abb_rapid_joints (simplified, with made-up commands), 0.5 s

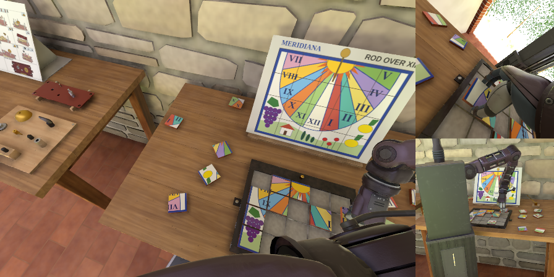R joints -6 109 -50 115 117 -62 -153, 144 -409 909, 0 0 -100, -87 49 0, 52, tips 13 6 104, 20 70 105, 5 71 106, -9 36 48, -18 35 44. Torso joints 723. Base. Camera 120 -16 1432, 55 -11 -83, -19 -98 0
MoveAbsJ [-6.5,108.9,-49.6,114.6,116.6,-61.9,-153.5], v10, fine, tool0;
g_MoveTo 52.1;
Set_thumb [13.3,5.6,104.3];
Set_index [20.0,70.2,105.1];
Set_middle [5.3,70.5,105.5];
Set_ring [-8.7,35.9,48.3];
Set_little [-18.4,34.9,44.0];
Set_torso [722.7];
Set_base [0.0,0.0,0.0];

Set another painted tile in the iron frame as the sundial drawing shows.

MoveAbsJ [-7.6,105.8,-48.9,113.4,114.2,-61.7,-151.9], v40, fine, tool0;
g_MoveTo 37.2;
Set_thumb [13.2,13.7,104.2];
Set_index [19.2,65.4,104.6];
Set_middle [5.3,67.3,105.2];
Set_ring [-9.0,35.2,48.2];
Set_little [-17.8,34.9,43.6];
Set_base [0.0,-0.1,0.0];
